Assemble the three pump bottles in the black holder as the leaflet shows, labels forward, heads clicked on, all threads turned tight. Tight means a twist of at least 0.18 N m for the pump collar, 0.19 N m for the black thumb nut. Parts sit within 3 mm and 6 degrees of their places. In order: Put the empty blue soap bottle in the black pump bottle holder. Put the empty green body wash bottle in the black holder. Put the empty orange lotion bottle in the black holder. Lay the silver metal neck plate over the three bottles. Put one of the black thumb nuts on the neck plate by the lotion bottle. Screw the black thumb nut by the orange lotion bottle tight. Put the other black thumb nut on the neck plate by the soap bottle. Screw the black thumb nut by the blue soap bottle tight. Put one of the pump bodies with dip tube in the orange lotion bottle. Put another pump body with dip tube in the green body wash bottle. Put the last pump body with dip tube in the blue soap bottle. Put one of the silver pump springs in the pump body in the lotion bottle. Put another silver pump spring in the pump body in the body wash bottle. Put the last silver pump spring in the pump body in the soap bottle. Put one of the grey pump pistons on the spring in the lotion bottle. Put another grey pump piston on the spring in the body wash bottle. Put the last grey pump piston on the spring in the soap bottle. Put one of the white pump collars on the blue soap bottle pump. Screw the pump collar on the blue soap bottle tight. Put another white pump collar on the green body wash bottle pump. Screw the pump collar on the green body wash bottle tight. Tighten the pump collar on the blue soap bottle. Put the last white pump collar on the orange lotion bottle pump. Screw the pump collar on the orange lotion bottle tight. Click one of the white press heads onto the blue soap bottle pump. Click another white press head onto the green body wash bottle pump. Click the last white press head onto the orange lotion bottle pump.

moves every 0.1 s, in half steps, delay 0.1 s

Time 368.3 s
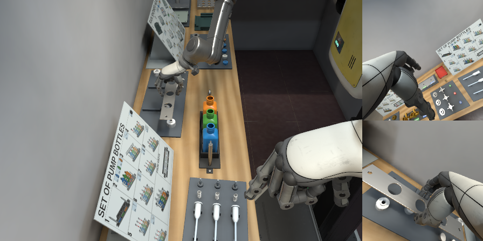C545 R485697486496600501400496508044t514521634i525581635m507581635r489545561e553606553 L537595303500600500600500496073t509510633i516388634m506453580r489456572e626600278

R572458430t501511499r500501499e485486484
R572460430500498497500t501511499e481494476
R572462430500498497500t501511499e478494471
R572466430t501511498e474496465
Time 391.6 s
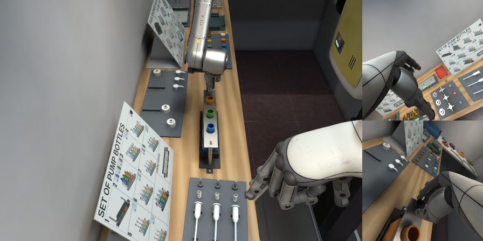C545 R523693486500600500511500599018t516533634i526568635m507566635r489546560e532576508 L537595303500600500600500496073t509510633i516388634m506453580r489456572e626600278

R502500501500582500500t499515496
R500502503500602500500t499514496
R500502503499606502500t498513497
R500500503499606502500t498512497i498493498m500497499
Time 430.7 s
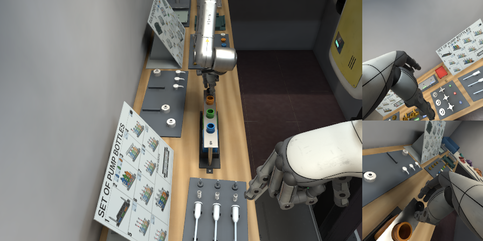C545 R523694487501600500462501592033t515526634i525575635m506576635r489544571e533573510 L537595303500600500600500496073t509510633i516388634m506453580r489456572e626600278

R503500500502468501500
hold
hold
hold
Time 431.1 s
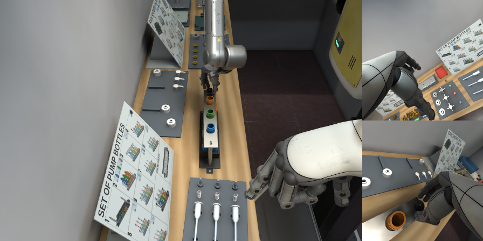C545 R523694487501600500449500586033t515526634i525575635m506576635r489544571e533572509 L537595303500600500600500496073t509510633i516388634m506453580r489456572e626600278

hold
hold
R503498503
hold
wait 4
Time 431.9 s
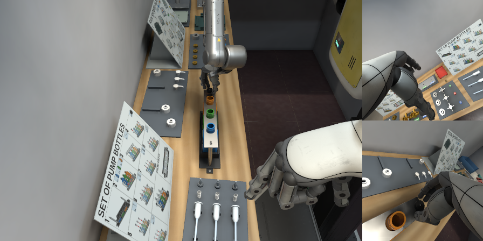C545 R523694487500600500449500586033t515526634i525575635m506575635r489544571e533572509 L537595303500600500600500496073t509510633i516388634m506453580r489456572e626600278

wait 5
Rt500501500i500499500m500499500
Rt501505500i500496500m500496500
Rt501508500i500492500m500492500
Rt502510500i500490500m500490500
Rt500499500i500494500m500495500
Rm500495500
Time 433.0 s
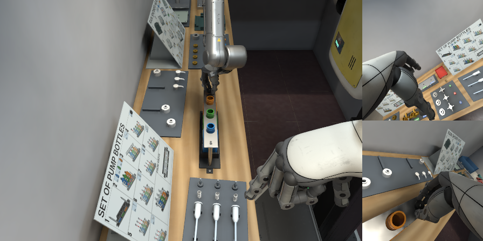C545 R523694486501600500449500586020t515531635i526568636m506567636r489544571e533572509 L538595303500600500600500496073t509510633i516388634m506453580r489456572e626600278

Rt501514496i499494498m500496498
Rt504530490i498487495m500489494r500500497
Rt505539484i497482493m499485492
R503498503499530502500t505541482i497481492m499484492r500500497
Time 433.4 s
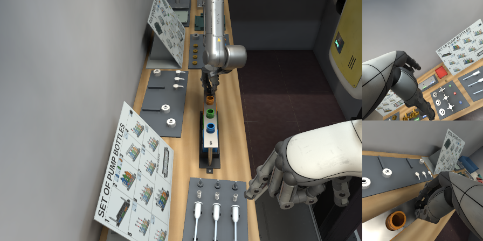C545 R523694486501600500449500586016t516532634i526566635m506564634r489544569e533572509 L537595303500600500600500496073t509510633i516388634m506453580r489456572e626600278

R502498504499572502500t505541481i496480491m499484491r500500497
R502498504500596500500t505539482m500485492r500500497
R500498503500602500500t504537483i496481492m500488493r500500497
R502498504500602500500t504535485i497482493m501489495r500501497
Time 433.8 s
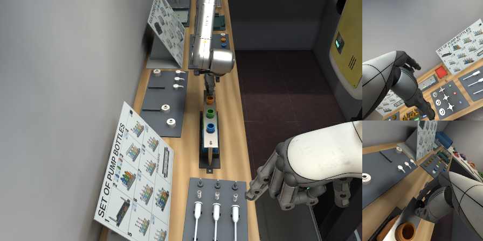C545 R523694486500600500501500600015t516533634i526566635m505562634r489544566e533577511 L537595303500600500600500496073t509510633i516388634m506453580r489456572e626600278

R502498504500602500500t503534486i497483493m501490495r500501497
R502498504500604500500t503532487i496484494r500501497
R502498507499604502500t503530488i496485494m500490495e512534547
R502498507499602502500t502529489m499491496r500501498
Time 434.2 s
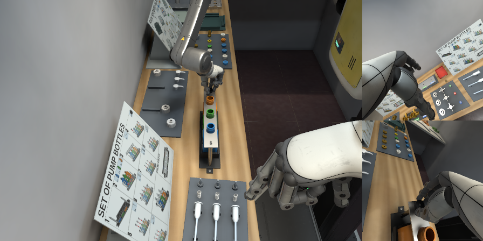C545 R523694486500600501577500564016t516533634i526566635m507563634r489545562e535588521 L537595303500600500600500496073t509510633i516388634m506453580r489456572e626600278

R503498505500602500500t502529490i497485495
R503498505498602499500t502529490r500502499
R503498505497602500500t502529489
R503498505499604502500t502528489m501492496e536512572
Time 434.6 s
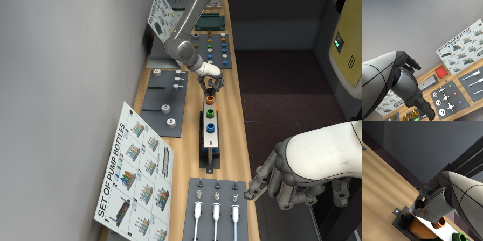C545 R523694486501600501600499502016t516532635i526566636m506563634r489546560e538592531 L537595303500600500600500496073t509510633i516388634m506453580r489456572e626600278

R506500505499604502500t502527490i497486495
R506498505499602502500t502528489i497485494
R506498505497602500500t502529489
R506500505497604500500t502530488
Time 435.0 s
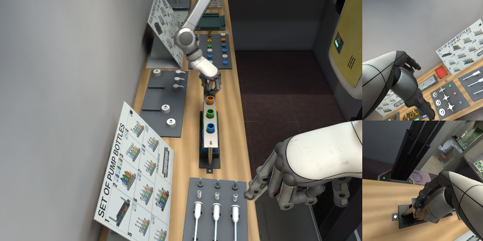C545 R522694486500600501566501425016t516532634i526566635m507564634r489547560e551594552 L537595303500600500600500496073t509510633i516388634m506453580r489456572e626600278

R505498504497604500500t502532487i497485494m499490495
R506498505497602500500t502532487i497484494m499489495
R506498502499602502500t502532487i497483493
R507498501500604500500t502533487i497482493m500488495
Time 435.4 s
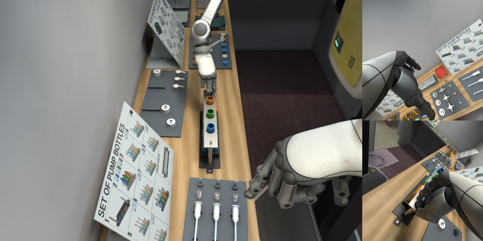C545 R522694486500600501505501400015t516534634i526567635m506564634r489547560e560592562 L537595304500600500600500496073t509510633i516388634m506453580r489456572e626600278

R506498500499604502500t502533486i496482493
R507498498499602502500t502533486e480446478
R504496498497602500500t502532486m500490495
R503496497499602502500t502532487i497483494e483508486
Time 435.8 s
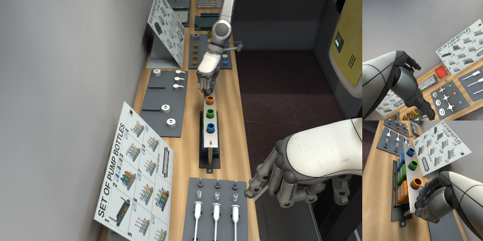C545 R522694486501600500434500425016t516533634i526566635m506563634r489547560e561582563 L537594304500600500600500496073t509510633i516388634m506453580r489456572e626600278

R504498498502604501500t502532487e498558506
R506498500503602500500t502534487i497484494m500492497
R506498500503602500500t502533487i496485494
R504498498504604501500t501531488m500493497
